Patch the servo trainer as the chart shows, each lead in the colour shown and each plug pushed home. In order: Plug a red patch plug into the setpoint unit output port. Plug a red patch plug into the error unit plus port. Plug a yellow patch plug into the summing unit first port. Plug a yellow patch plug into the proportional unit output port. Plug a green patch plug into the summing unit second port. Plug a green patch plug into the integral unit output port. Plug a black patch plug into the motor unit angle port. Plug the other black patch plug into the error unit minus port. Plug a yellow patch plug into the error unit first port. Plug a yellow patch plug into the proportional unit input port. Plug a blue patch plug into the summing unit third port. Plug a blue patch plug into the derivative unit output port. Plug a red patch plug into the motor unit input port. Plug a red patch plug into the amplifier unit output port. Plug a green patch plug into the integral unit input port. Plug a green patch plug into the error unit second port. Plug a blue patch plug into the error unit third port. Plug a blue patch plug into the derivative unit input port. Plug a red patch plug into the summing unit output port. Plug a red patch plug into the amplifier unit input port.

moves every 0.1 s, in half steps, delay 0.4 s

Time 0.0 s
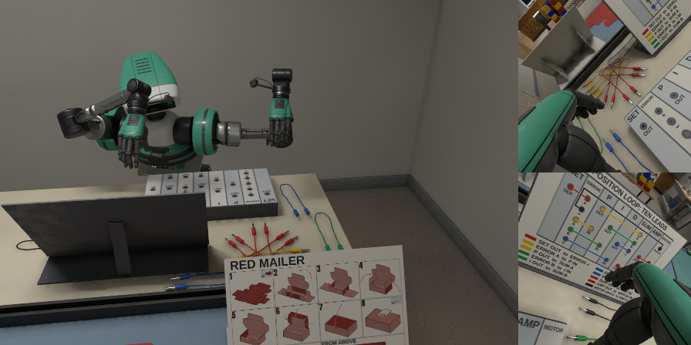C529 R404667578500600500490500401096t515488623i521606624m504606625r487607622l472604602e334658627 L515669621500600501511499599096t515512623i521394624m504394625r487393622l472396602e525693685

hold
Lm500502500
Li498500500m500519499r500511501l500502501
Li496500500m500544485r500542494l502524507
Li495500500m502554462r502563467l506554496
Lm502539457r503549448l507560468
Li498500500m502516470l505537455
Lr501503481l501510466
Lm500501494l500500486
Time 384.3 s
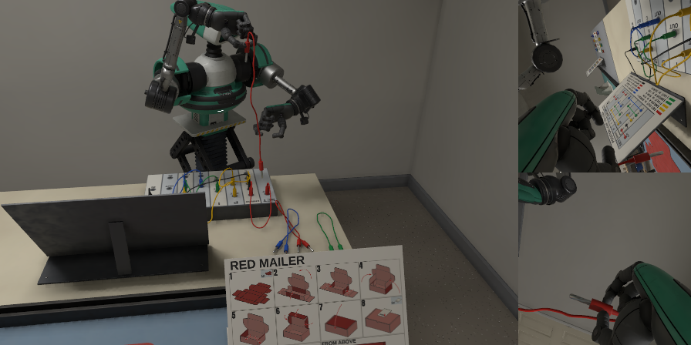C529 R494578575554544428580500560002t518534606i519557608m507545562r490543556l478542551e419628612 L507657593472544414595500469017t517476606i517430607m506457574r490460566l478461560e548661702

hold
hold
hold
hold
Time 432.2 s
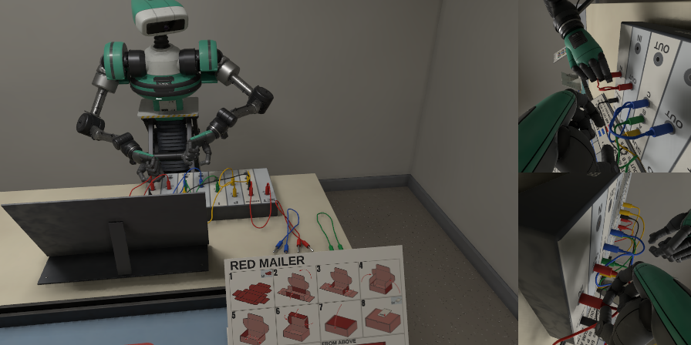C529 R401711609512547413599498512000t517541605i519557607m507545563r490542556l478542551e316695708 L443696616496566425600500495014t517474607i517433608m506457574r490460566l479461560e502670724

R497512503502500504500
hold
hold
Rt500510494m500500501r500500501l500500501 L501496499t500502500i500497500
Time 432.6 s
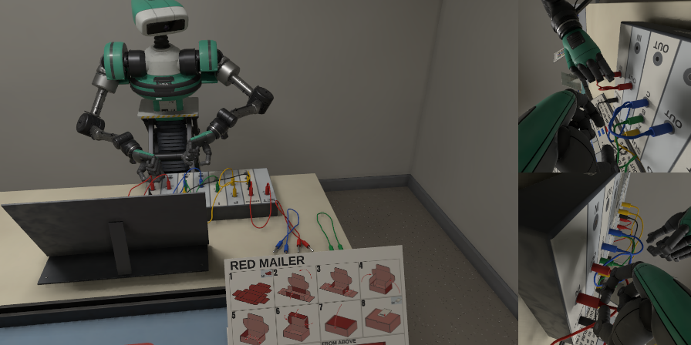C529 R401710609512548413599498512000t519541605i523557607m507545563r490543556l478542551e316695708 L443697616496566425600500495014t517474607i517433608m506457574r490460566l479461560e502670724

Rt499501498i497497497m500499505r500500503 L503492500
Rt498491501i495507499m500500506r500498508l501499504 L504484501t500502500
R496510504t498487502i495511500m500498508r500499506l501498505 L507480501
R496502510t499486502i497511501m500500506 L510480501
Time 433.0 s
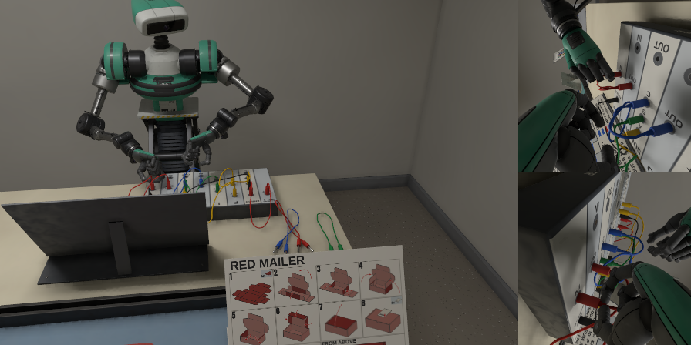C529 R401710609511548413599499512000t519541605i523557608m507545563r490543556l478542551e317695708 L443696616496566425600500495014t517474607i517433608m506457574r490460566l479461560e502670724

R498494517t500492501i498508501m500500505r500500502 L510480501
R498484528t500497500i500502501r500500502l500500502 L510480504500498500500
R495480540i500499500 L510480504500496500500
R494478547r500500501l500500502e485512530 L510480504499496499500
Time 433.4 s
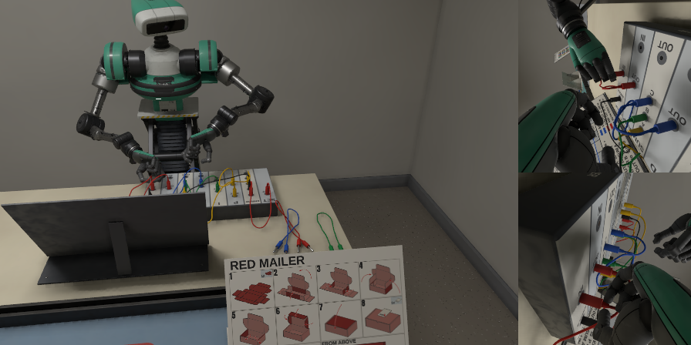C529 R400712609511548413599500512004t517533606i518562606m507544570r490541562l478541555e316695708 L443694616496566425600500495018t517476606i517430608m506457574r490460566l479461560e503669724

R493476551r500499501e485512533 L509480503497494500500
R493474557e483510533 L511484503499494501500
R493474560l501499501e480508533 L511486503500494500500
R492472561e481508534 L510484504500494500500
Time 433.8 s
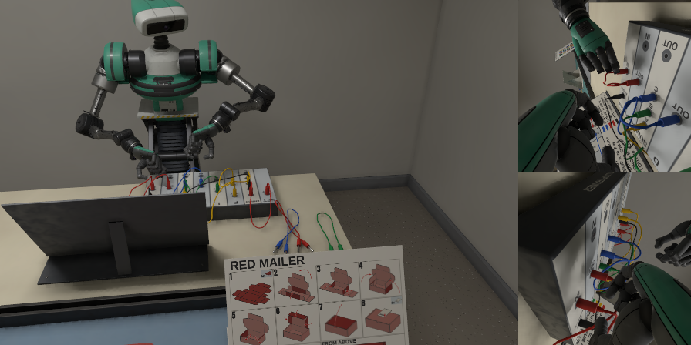C529 R400709615511548413599500513015t517526607i517569608m507544574r490541565l478540558e314696712 L446690617497566425600500497018t517476607i517430608m506457574r490460566l479461560e505668725

R492470561e483506533 L510484504500492500500
R494464553e488504524 L511486503499492499500
R500458541501502501500 L511486503497492500500
R505452518507510501500 L511486503499492501500
